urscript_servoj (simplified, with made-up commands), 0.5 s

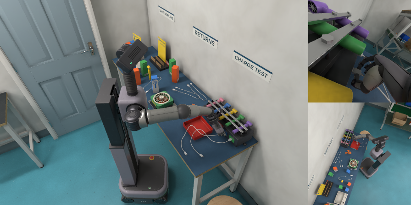R joints 95 -8 35 55 88 61 -30, 630 -10 36, 31 15 -94, 32 -95 -4, 5, tips 14 26 91, 18 49 92, 5 37 53, -8 36 47. Torso joints 773. Base. Camera 303 -960 1260, -10 72 -69, 99 5 -9
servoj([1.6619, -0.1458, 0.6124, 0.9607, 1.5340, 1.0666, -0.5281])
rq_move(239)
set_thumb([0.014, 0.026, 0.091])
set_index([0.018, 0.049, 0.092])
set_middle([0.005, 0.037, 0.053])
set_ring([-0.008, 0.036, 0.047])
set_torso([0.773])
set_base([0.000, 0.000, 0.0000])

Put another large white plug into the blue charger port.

servoj([1.6677, -0.1525, 0.5898, 0.9850, 1.4781, 1.0170, -0.4539])
rq_move(255)
set_thumb([0.019, 0.046, 0.079])
set_index([0.019, 0.031, 0.079])
set_middle([0.005, 0.038, 0.053])
set_base([0.000, 0.000, -0.0001])
